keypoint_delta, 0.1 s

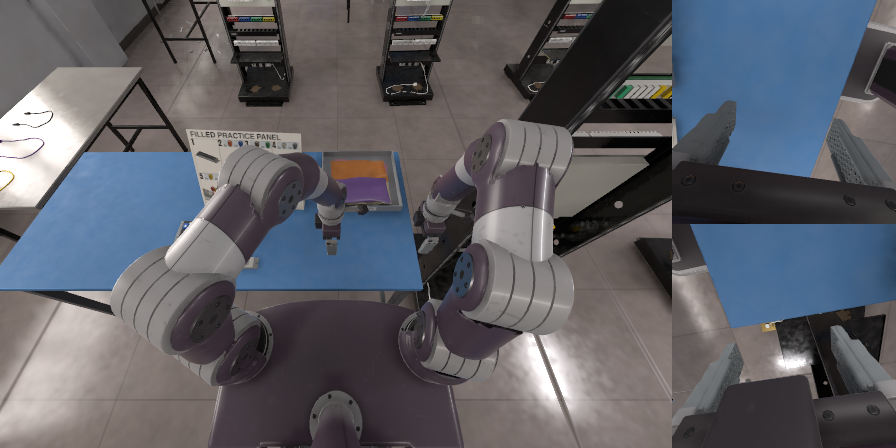R 268 690 377, 0 100 -1, 0 1 100, 94. L -13 691 372, 0 100 1, 0 1 -100, 94. Base. Camera 857, 0 85 52, 100 0 0

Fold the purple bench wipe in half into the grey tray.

R500499497501500499501501499 L500500497500499500500500500
